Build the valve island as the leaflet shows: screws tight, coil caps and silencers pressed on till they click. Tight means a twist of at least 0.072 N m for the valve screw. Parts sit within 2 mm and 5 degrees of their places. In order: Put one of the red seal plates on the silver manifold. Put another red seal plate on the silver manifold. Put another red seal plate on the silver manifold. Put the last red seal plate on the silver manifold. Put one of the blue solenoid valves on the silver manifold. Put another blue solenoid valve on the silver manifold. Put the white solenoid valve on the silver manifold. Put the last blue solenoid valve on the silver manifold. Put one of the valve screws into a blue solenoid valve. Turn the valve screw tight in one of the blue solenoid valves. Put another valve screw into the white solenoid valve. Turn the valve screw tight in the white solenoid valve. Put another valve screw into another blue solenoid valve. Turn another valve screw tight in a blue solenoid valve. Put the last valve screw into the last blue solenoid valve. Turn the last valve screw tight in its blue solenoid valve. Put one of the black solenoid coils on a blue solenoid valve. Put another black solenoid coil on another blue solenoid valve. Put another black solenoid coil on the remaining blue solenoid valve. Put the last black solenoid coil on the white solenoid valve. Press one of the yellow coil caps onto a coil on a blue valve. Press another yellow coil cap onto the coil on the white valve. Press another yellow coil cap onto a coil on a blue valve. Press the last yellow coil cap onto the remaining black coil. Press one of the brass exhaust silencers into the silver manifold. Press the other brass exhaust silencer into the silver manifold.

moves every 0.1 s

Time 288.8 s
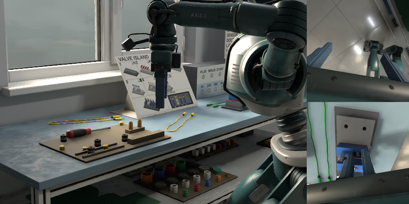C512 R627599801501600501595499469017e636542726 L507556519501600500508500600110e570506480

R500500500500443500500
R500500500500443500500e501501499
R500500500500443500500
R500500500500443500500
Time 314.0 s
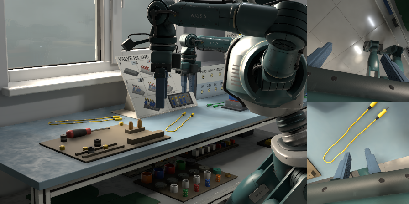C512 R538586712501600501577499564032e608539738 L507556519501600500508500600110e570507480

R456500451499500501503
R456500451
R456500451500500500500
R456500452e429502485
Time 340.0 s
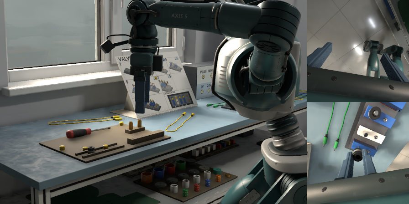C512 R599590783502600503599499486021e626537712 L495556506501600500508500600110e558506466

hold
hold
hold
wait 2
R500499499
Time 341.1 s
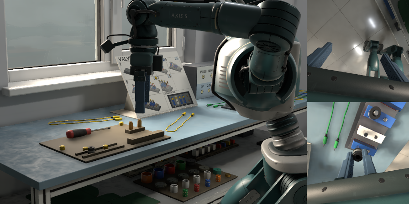C512 R599590783502600503599499486021e626537712 L495556506501600500508500600110e558506466

R500500500500500500500
R500499499499500500500
hold
hold
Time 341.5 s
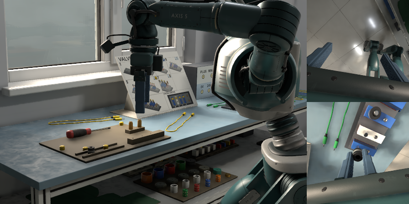C512 R599590783502600503599498486021e626537712 L495556506501600500508500600110e558506466

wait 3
R500500499499500500500
R501499499
R501501499499500500500
R501504500
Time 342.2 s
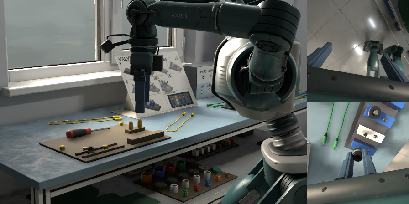C512 R599589783502600502599498487021e626537712 L495556506501600500508500600110e558506466

R501506500
R500500500500500500500
R500498499499500500500
hold
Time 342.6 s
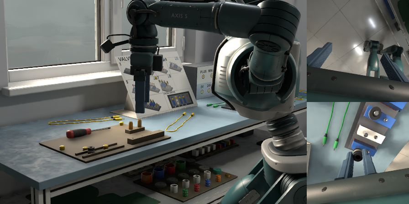C512 R599590783502600502599499487021e626537712 L495556506501600500508500600110e558506466

hold
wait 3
R501499499
R501499500499501499500
R501501500
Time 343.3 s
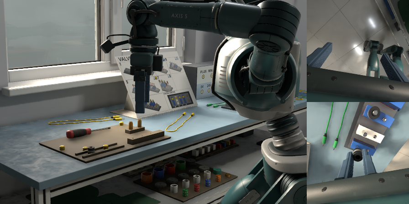C512 R599589783502600501599498486020e626536712 L495556506501600500508500600110e558506466

R500504500500500500500
R500505500
R500507499
R500506499
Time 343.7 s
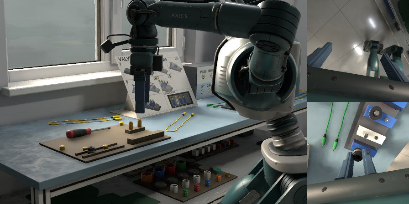C512 R599592783502600501599498486020e626537712 L495556506501600500508500600110e558506466

R500505499
R500505499
R500506499
R500506499
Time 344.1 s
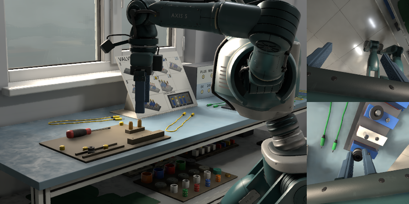C512 R599594783502600501599498486020e626537713 L495556506501600500508500600110e558506466

R500506499
R500505499
R500505499
R500506499
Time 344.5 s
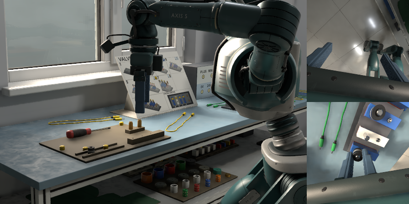C512 R599596783502600501599498486020e625538713 L495556506501600500508500600110e558506466

R500506499
hold
hold
R500500500500500500500
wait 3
R500500500500500500511
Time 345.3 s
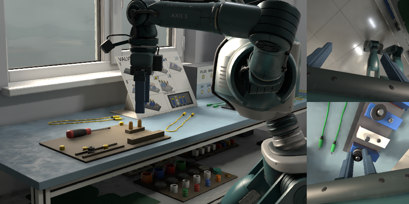C512 R599597783502600501599498486020e625538713 L495556506501600500508500600110e558506466

hold
hold
hold
hold
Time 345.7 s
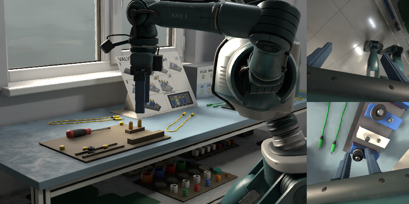C512 R599597783502600501599498486031e625538713 L495556506501600500508500600110e558506466

R500491500
R500477499
R491469488500498500500
R477469472499495500500
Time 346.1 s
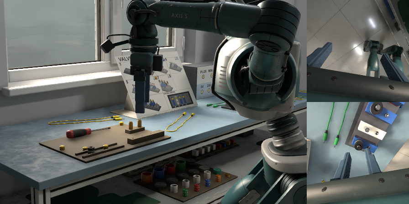C512 R596587779502600501599498488031e627535711 L495556506501600500508500600110e558506466

R466477459499494500500e515494487
R461488452499493500500e514500488
R459495449499493500500e510500491
R459498449499493501500e505499495
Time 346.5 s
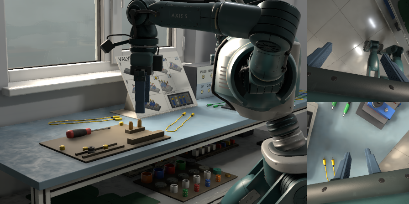C512 R579582758502600501600498499031e633533706 L495556506501600500508500600110e558506467

R458500448499493501500e501500499
R458500448499493500500e496501504
R457500449499492500500e491502509
R457500448499492501500e485503513
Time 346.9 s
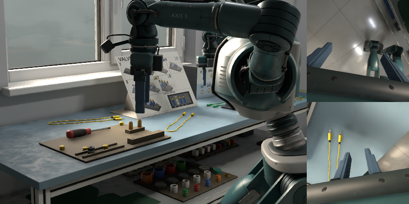C512 R561582735502600502599498510031e631533708 L495556506501600500508500600110e558506466

R457499448498492501500e479502517
R457499447498492500500e473501521
R458500448499492500500e464504524
R458500448499492501500
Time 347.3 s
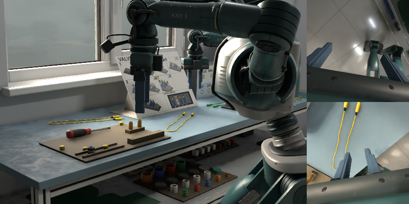C512 R543582711502600501597498523031e619534716 L495556506501600500508500600110e558506467

R457499448499492501500
R458500448499492500500
R458500448499492500500
R458500448500492500503
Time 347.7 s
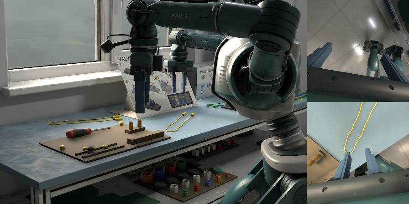C512 R527581691501600500594499533031e592537726 L495556506501600500508500600110e558506466

R458500448500493500500
R458500448499493501500
R459499449499494501500e426509485
R459499448500495501500e427505476
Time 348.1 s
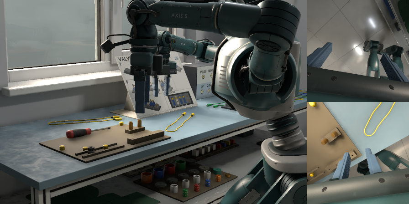C512 R507581665501600500590499543034e557543723 L495556506501600500508500600110e558506466

R458499448500495501500
R459500449499496501500
R459500448499497500500e446492461 Le500500500
R458500448500498501500e450487456
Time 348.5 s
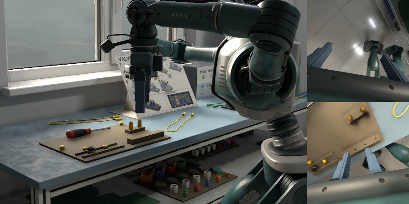C512 R489581642501600500588499548034e529543707 L495556506501600500508500600110e558506467

R459499450500498501500
R459499450
R458500449
R458500449500500502500
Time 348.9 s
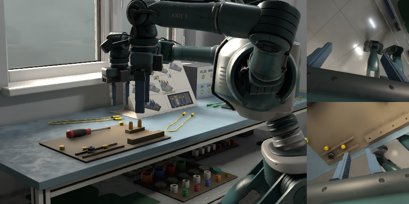C512 R471581619501600500587499549034e511540684 L495556506501600500508500600110e558507467

R458502450500501502500
R458505449
R463516456499502502500
R471531466
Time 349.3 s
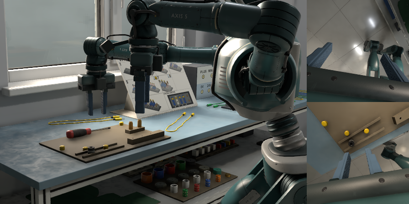C512 R455586597500600500588500547034e503539657 L495556506501600500508500600110e558507467

R481539481
R491538493
R497526501
R499511502
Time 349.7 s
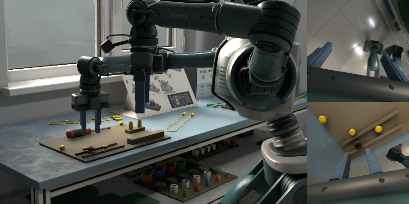C512 R452599594500600499588500547034e503546649 L495556506501600500508500600110e558507467

hold
hold
hold
R500502501
R501509500500501500500
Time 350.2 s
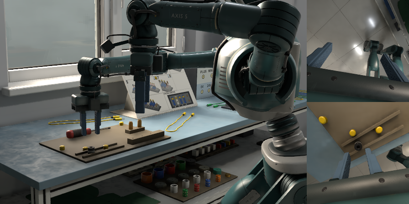C512 R452600594499600499588501547034e503546650 L495556506501600500508500600110e558507467

R501516499
R501520499
R500522499501500500500
R500517500
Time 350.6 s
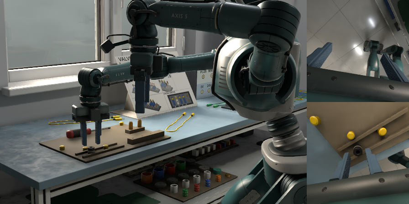C512 R452609593500600500589500546034e503550649 L495556506501600500508500600110e558507467

R500511500
R500505500
R500502500
hold
R500500500500500500465
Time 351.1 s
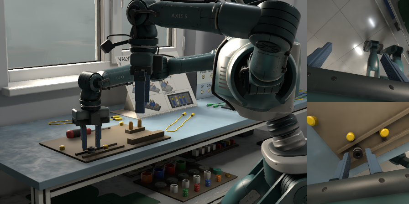C512 R452611594499600500589500546034e504552648 L495556506501600500508500600110e558507467

hold
hold
hold
hold
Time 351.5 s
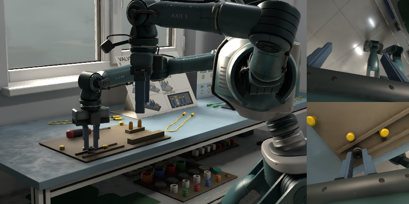C512 R452611594500600500589500546020e504552648 L495556506501600500508500600110e558507467

hold
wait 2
R500485500
R500468500
R500452500
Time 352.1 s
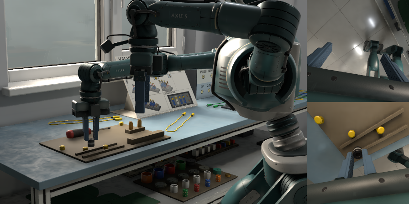C512 R452604593499600500589501546020e503548649 L495556506501600500508500600110e558507467

R502444503
R511447514
R521458526499500499500
R531475539
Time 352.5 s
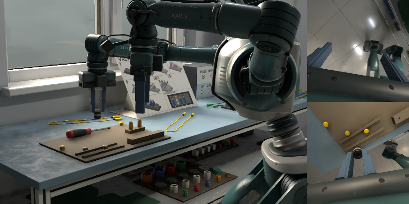C512 R456582600499600500589501546020e503538658 L495556506501600500508500600110e558507467

R538489548
R540498550
R540500551501500498500e526496559
R541501551e531493556
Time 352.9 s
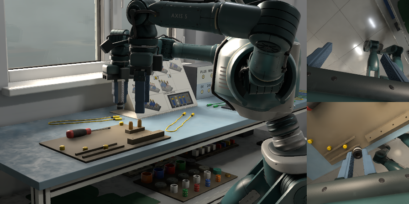C512 R475579624499600500589501546020e512537685 L495556506501600500508500600110e558507467

R542501551
R542502551
R541502552
R541502551
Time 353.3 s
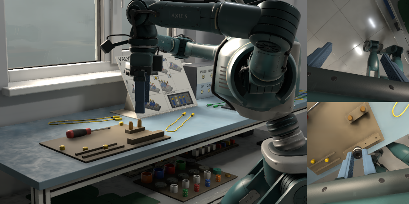C512 R493579647499600500589501546020e530538708 L495556506501600500508500600110e558507466

R541502550
R541501551
R541501551
R540501551
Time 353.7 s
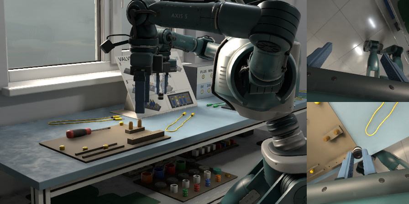C512 R511579670499600501589500546020e557539723 L495556506501600500508500600110e558507466

R541502551
R541502550
R541501551500500499500
R541501551
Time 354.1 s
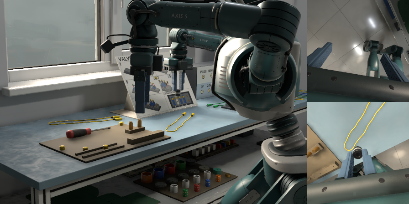C512 R526580690500600501589500546020e590539726 L495556506501600500508500600110e558507466

R541501551
R541501551e560501479
R541501551
R541501551
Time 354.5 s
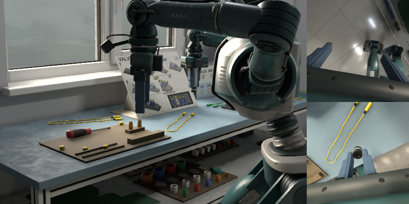C512 R544580713501600501589499546020e618539717 L495556506501600500508500600110e558507466

R541501550e536491476
R541501550e529487478
R541500550
R541501551
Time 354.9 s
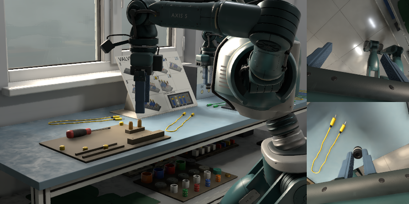C512 R564580738501600501589499546020e631535708 L495556506501600500508500600110e558506466

R541501551
R541501551e504500496
R541501551e500502500
R540501550e495500505
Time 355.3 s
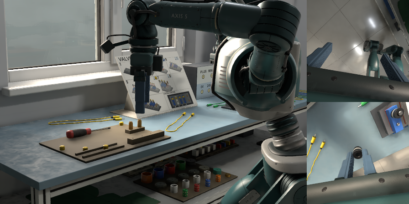C512 R583580760501600500589499546020e634535706 L495556506501600500508500600110e558506466

R540501551502499499500e491498508
R539502550e486499512
R539503549e480500517
R534506543
